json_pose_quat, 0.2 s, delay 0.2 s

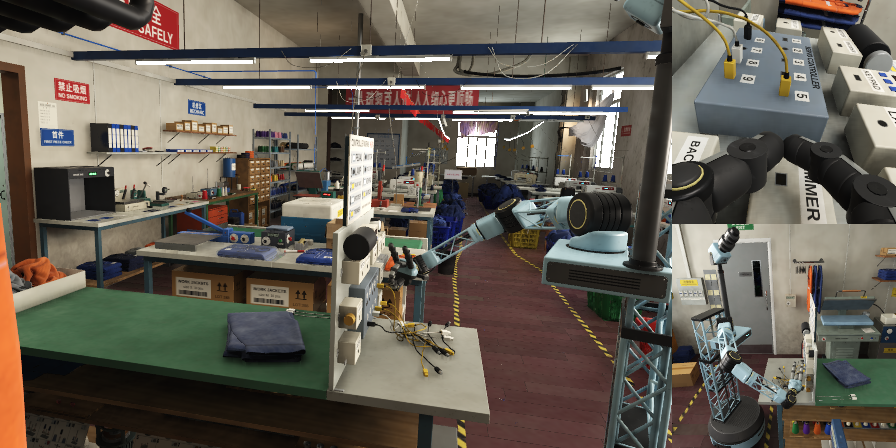R 755 -61 202, 1 100 3, -9 -3 100, 0, tips 0 -12 176, 30 124 157, 0 8 178, -30 123 158. Base. Camera 7 1655 702, 50 -85 -15, -86 -51 3
{"arm": {"position": [0.755, -0.061, 0.202], "rotation": [0.033, -0.028, 0.696, 0.717], "gripper": 0.000, "thumb": [0.000, -0.012, 0.176], "index": [0.030, 0.124, 0.157], "middle": [0.000, 0.008, 0.178], "ring": [-0.030, 0.123, 0.158]}, "base": [0.000, 0.000, 0.000]}

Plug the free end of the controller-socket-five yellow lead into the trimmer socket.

{"arm": {"position": [0.763, -0.058, 0.206], "thumb": [0.000, -0.008, 0.174], "index": [0.030, 0.115, 0.165], "middle": [0.000, 0.003, 0.176], "ring": [-0.030, 0.111, 0.168]}}
